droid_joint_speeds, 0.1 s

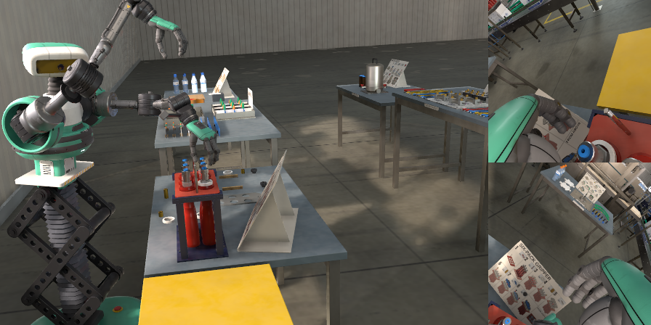R joints 125 15 -60 65 76 -104 34, 503 -31 694, 6 1 -100, 96 27 6, 38, tips 15 20 124, 21 74 125, 4 73 125, -13 74 122, -28 76 109. L joints 92 -2 -77 57 61 -68 32, 608 -135 333, 0 0 -100, -89 46 0, 58, tips 15 -10 125, 24 -83 126, 6 -84 125, -10 -41 66, -21 -39 59. Torso joints 287. Base. Camera 1000 -1754 799, -15 95 -28, 99 14 -5

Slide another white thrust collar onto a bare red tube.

[-0.01, 0.00, 0.00, 0.00, 0.00, 0.00, 0.00, 0.60, 0.000, 0.000, 0.000, 0.000, 0.000, 0.000, 0.000, 0.000, 0.000, 0.000, 0.000, 0.000, 0.000, 0.000, 0.000, -0.04, -0.01, 0.05, -0.01, -0.05, -0.02, -0.02, 0.40, 0.000, 0.000, 0.000, 0.000, 0.000, 0.000, 0.000, 0.000, 0.000, 0.000, 0.000, 0.000, 0.000, 0.000, 0.000, 0.002, 0.000, 0.000, 0.00]
